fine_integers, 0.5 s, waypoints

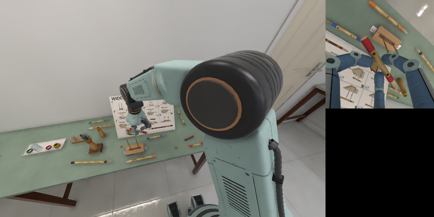R 418 249 197, -3 7 -100, -9 99 7, 21, tips 0 -21 132, 11 6 147, -19 10 132. Base. Camera 54 192 698, 70 -16 -70, -22 -98 0
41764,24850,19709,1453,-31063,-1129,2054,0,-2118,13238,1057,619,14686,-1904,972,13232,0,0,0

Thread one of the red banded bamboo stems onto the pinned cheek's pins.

43025,31248,18902,6560,-27228,-1546,550,0,-2106,13312,514,256,14441,-1842,1074,13242,4,-10,0
